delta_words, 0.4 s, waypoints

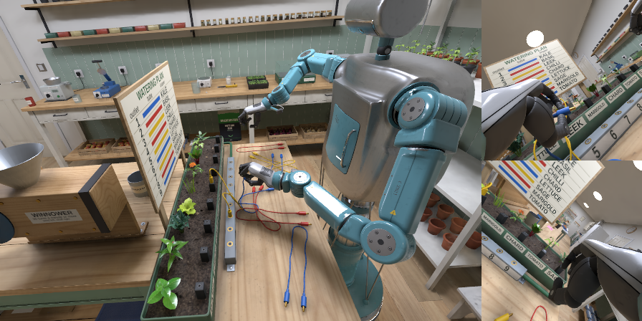R -2 477 1049, -36 93 -1, -93 -36 -3, 12, tips 17 28 106, 18 66 108, 6 44 74. L -25 523 691, -65 65 40, 65 74 -17, 1, tips 14 -36 106, 19 -57 109, 6 -46 61. Base. Camera 652, -4 54 84, 100 7 0

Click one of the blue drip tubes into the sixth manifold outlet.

R left 1 up 1 away 1 open 1t500499501i500501500m500500499 L right 20 down 30 near 30 tipaway 10 ccw 14 tipright 28 open 1t505486493i502514491m500500500 B500500500
